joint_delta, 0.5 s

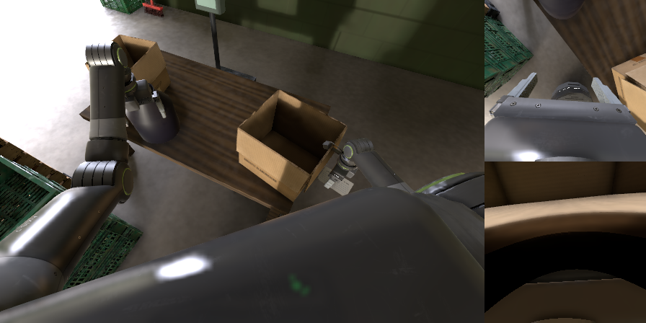R joints -7 38 87 38 -80 -36, 342 -482 105, 0 0 -100, 53 -85 0, 76. L joints 52 1 66 6 -114 13, 648 138 352, 4 0 -100, 0 -100 0, 110. Torso joints 595. Camera 118 -23 849, 48 -16 -86, -31 -95 0

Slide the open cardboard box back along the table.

R593444445442458478499
